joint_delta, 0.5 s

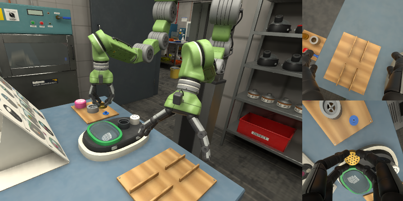R joints -22 19 39 51 53 -139 -79, 561 -1 115, 1 0 -100, -90 43 -1, 12, tips 19 -13 145, 18 15 146, -18 14 145, -18 -16 146. L joints 26 -20 71 62 147 104 -123, 537 417 146, 41 20 -89, 43 -90 0, 126, tips 18 90 136, 18 -90 137, -18 -90 136, -18 90 137. Torso joints 774. Base. Camera 819 675 435, -57 -72 -39, -80 59 6

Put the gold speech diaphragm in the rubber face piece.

R377576425473467545331488t500505498i500490497m500491497r500512495 Lt500500500i500500500m500500500r500500500 B500500500
